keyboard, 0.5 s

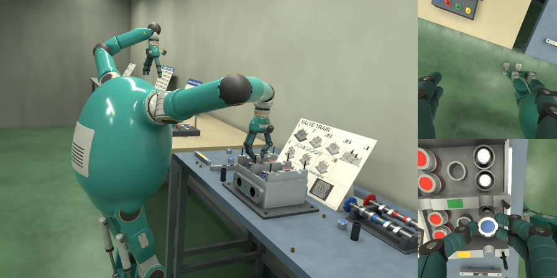R 212 370 1294, -1 100 0, -91 -1 -40, 22, tips 0 -21 145, 12 19 146, -12 18 146. L -298 145 1970, 0 100 0, 63 0 -78, 126, tips 0 75 145, 12 -74 147, -12 -74 147. Base. Camera 1400, 2 24 97, 100 -7 0

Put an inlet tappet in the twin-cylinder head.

R> d1 f8 k1 x14
